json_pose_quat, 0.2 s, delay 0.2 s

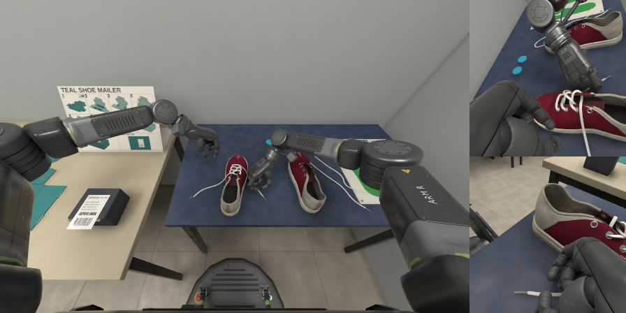R 419 -106 21, -43 -11 -90, -24 97 0, 5, tips 18 32 107, 18 62 108, 7 44 74, -10 40 66, -21 39 60. L 487 88 156, -24 -13 -96, -47 88 0, 2, tips 15 -35 125, 16 -59 126, 7 -43 74, -10 -40 66, -22 -39 59. Base. Head 0 46. Camera 101 0 601, 65 0 -76, 0 -100 0
{"right": {"position": [0.419, -0.106, 0.021], "rotation": [0.223, 0.117, -0.967, 0.029], "gripper": 0.005, "thumb": [0.018, 0.032, 0.107], "index": [0.018, 0.062, 0.108], "middle": [0.007, 0.044, 0.074], "ring": [-0.010, 0.040, 0.066], "little": [-0.021, 0.039, 0.060]}, "left": {"position": [0.487, 0.088, 0.156], "rotation": [0.135, 0.239, -0.961, 0.033], "gripper": 0.002, "thumb": [0.015, -0.035, 0.125], "index": [0.016, -0.059, 0.126], "middle": [0.007, -0.043, 0.074], "ring": [-0.010, -0.040, 0.066], "little": [-0.022, -0.039, 0.059]}, "base": [0.000, 0.000, 0.000], "head": [-0.001, 0.800]}

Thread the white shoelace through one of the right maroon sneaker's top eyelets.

{"right": {"position": [0.420, -0.108, -0.002], "thumb": [0.018, 0.033, 0.107], "little": [-0.021, 0.039, 0.059]}, "left": {"thumb": [0.015, -0.034, 0.125], "little": [-0.021, -0.039, 0.060]}}
